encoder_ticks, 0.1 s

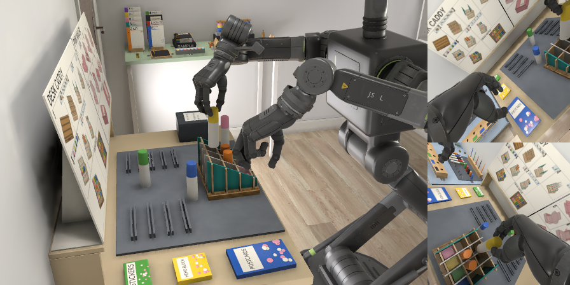R joints 91 18 -66 100 63 -89 46, 493 32 247, -1 -1 -100, 87 50 -1, 20, tips 14 27 124, 24 63 126, 6 62 125, -10 43 56, -22 41 51. L joints 126 79 -105 115 88 -68 24, 451 339 240, 0 0 -100, -97 26 0, 36, tips 15 -21 125, 24 -72 125, 7 -72 126, -10 -40 66, -22 -39 59. Torso joints 254. Base. Camera 693 1106 676, -16 -88 -44, -98 19 -2
3087,2250,1300,3181,2768,1037,2569,20,14,27,124,24,63,126,6,62,125,-10,43,56,-22,41,51,3481,2942,851,3358,3050,1279,2317,36,15,-21,125,24,-72,125,7,-72,126,-10,-40,66,-22,-39,59,254,0,0,2048

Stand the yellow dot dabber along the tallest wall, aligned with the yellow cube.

3082,2242,1295,3179,2758,1042,2575,5,17,50,117,22,49,121,6,53,121,-10,42,56,-21,41,52,3481,2942,851,3358,3050,1279,2317,36,15,-20,125,24,-71,125,7,-72,126,-10,-40,66,-22,-39,59,254,0,0,2048
